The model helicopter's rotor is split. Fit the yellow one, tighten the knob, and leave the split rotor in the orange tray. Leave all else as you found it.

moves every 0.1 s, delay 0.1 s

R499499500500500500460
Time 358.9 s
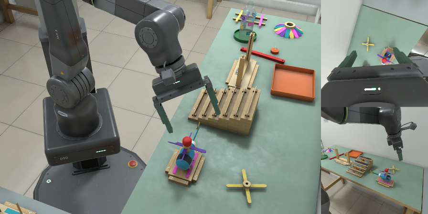C543 R523658407539586468408535484110e432586484

R499500501501502500460
R499502501501504500460
R499505502502508500460
R499507503504513499472
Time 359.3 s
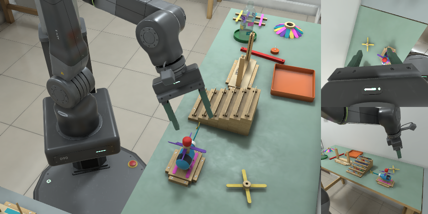C543 R523658407537587467407535489063e432586484

R499508505505516499500
R498509505506517500500
R498509505506517500500
R498509505506518499500
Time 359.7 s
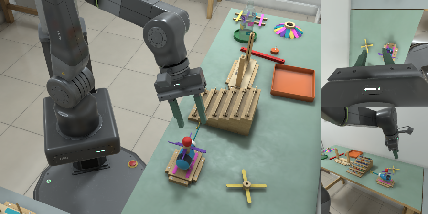C543 R522662409530589466408536513046e434586483

R499509506506518499500
R498509506506518499500
R498509505506518500500
R498510506506517500500
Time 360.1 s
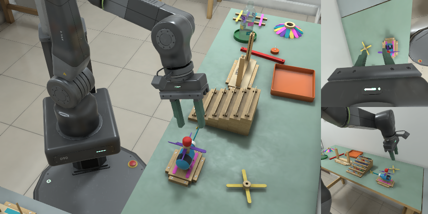C543 R522666411522592467415535541046e437586482

R499510506506517499500
R498509506506518499500
R499509506506518500500
R499509506506518500500
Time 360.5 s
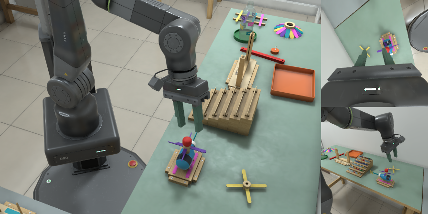C543 R521670413515594470428531562046e440586481

R498509506506518499500
R498509506506517499500
R499509506506517500500
R499509506506518500500
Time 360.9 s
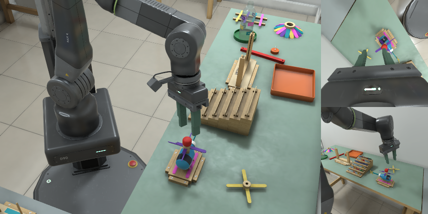C543 R521674416507597477449524583046e444587479

R499509506506518499500
R498510506506518499500
R499509506506518499500
R499509506506517499500
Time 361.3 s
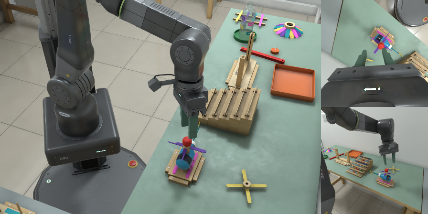C543 R521678419503598483471517594046e448588477

R499509505506517500500
R499509505506518500500
R499509505506518499500
R499509504506517499500
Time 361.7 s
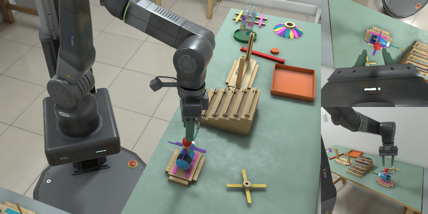C543 R521683421500600492500508600046e451589475

R499510503506515499500
R499511502504512500500
R499514501502508500500
R499518501
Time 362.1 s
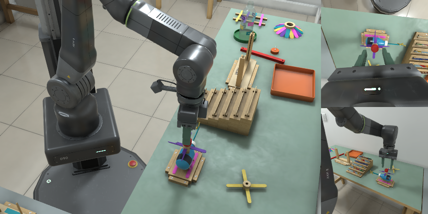C543 R521687422500600499519501598046e454589473

R499517501
R499511500
R499505500
R499501500
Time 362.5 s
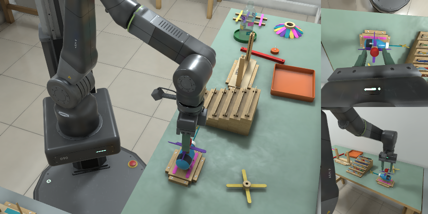C543 R521694422500600500522500598046e456590472

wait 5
R498499500
hold
hold
R499499500501500500460
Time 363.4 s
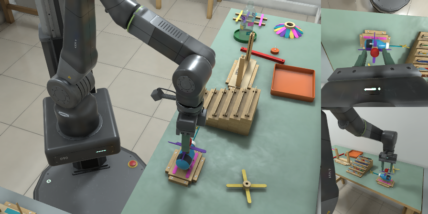C543 R521694422500600500522500598046e456590472

R499499500501500500460
R499499500500500500460
hold
R499500501500500500471
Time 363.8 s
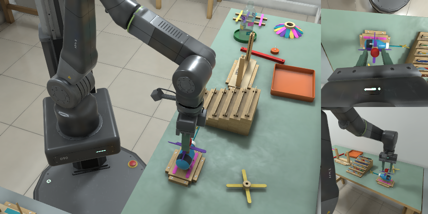C543 R520694422500600500522500598030e456590472

hold
hold
R499499500500487499500
R499499500500466499500
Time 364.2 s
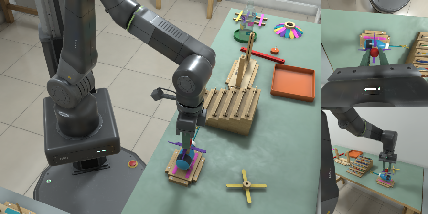C543 R520694422500600500520500598025e456590472

R499500500500452500500
R499500500500448500500
R499500500500448500500
R499500500500448500500
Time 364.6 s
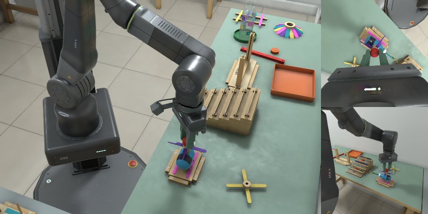C543 R520694422500600500453500588025e456590472

R499500501500448500500
R499500501500448500500
R498500501500448500500
R498500500500448500500
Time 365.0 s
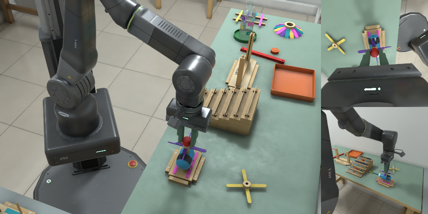C543 R521694422500600500408500540025e456590472

R498500500500448500500
R499500501500448500500
R499500501500448500500
R498500501500448500500
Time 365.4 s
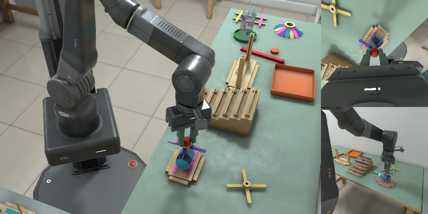C543 R520694423500600500410500456025e456590472

R498500500500461500500
R498500500500482500500
hold
hold
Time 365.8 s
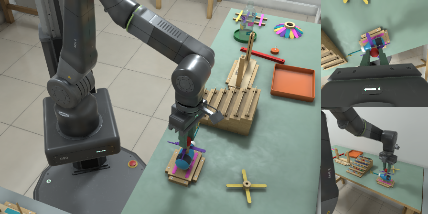C543 R520694423500600500438500421025e456590472

R499500500500500500510
R499500500500500501509
hold
hold
R499499500500505499500
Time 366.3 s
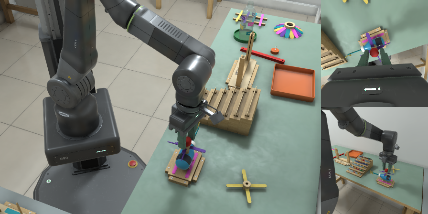C543 R520694423499600500438499421034e456590472

R499500500500526499500
R499500500500546500500
R499499501500555500500
R499499501500556500500
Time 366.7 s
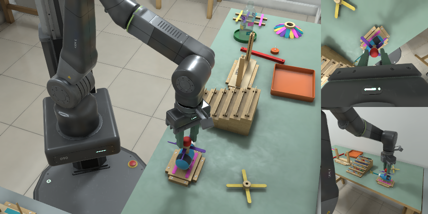C543 R520694422500600500410500457034e456590472

R499499500500556500500
R499500500500556500500
R499500500500557500500
R499499500500557500500
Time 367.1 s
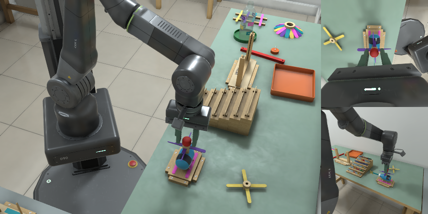C543 R520694423500600500404500528034e456590472

R499499500500556500500
R499500500500556500500
R499500500500557500500
R499499500500557500500
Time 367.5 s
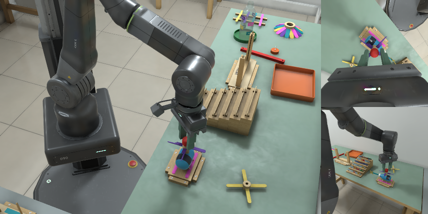C543 R520694422500600500466500594034e456590472

R499499501500556500500
R500499501500556500500
R500500500500557500500
R499500500500557500500
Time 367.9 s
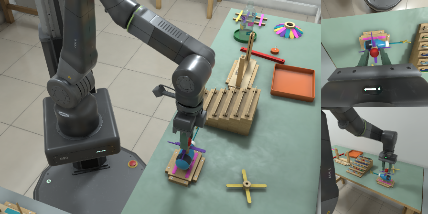C543 R520694423500600500547500588034e456590472

R499499500500556500500
R499499500500556500500
R499500500500557500500
R499500500500557500500
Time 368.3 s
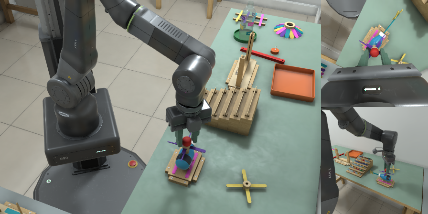C543 R520694423500600500597500524034e456590472

R499499500500556500500
R499499500499556500500
R499499500499557500500
R499500501500557499500
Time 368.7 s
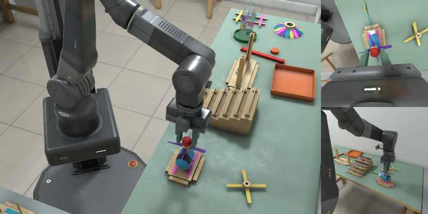C543 R520694422499600500583500444034e456590472

R499500501500556499500
R499499500500556500500
R499499500500557500500
R499500500500551500500
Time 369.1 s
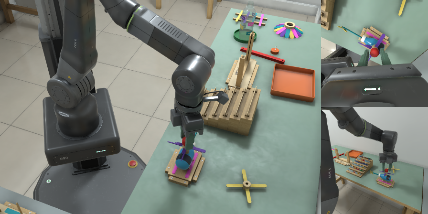C543 R520694423500600500514500401034e456590472

R499500500500531500500
R499499500500511500500
hold
hold
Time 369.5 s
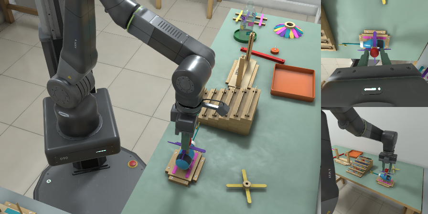C543 R520694423500600500476500403034e456590472

R499500500500500500466
hold
hold
R499499501
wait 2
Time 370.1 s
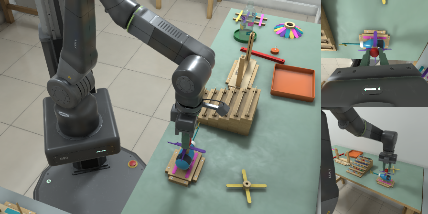C543 R520694423500600500476500403025e456590472

R499499500500494500500
R499499500500474500500
R499499500500454500500
R499499500500446500500
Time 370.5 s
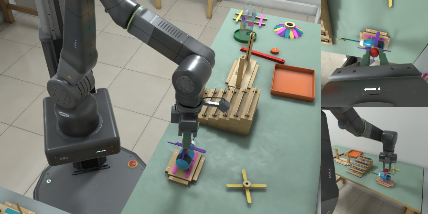C543 R520694423500600500492500400025e456590472

R499499500500444500500
R499499500500443500500
R499499500500443500500
R499499500500444500500
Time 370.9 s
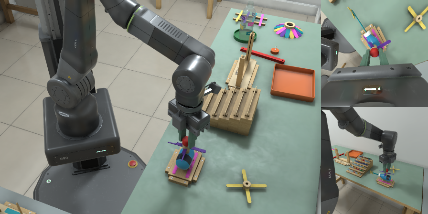C543 R520694423500600500575500433025e456590472

R498499501500444500500
R498499501500443500500
R499499500500443500500
R499500500501444501500
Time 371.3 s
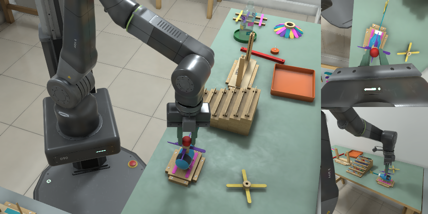C543 R520694423500600499599500511025e456590472

R499500500500444501500
R499499501500443500500
R499499501500443500500
R499500500500444500500
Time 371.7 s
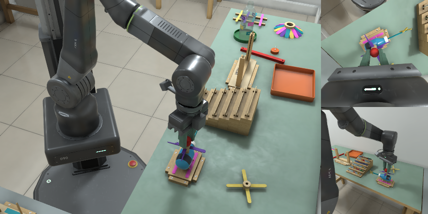C543 R520694423500600500558500581025e456590472

R498500500500444500500
R498500500500443500500
R499500500500443500500
R499500500500443500500
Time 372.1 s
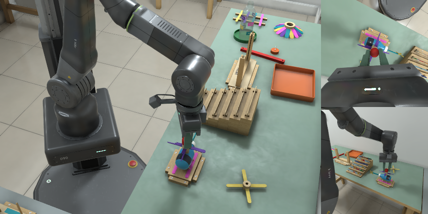C543 R520694423500600500479500598025e456590472

R499500500500444500500
R499500500500444500500
R499500500500443500500
R499500500500443500500
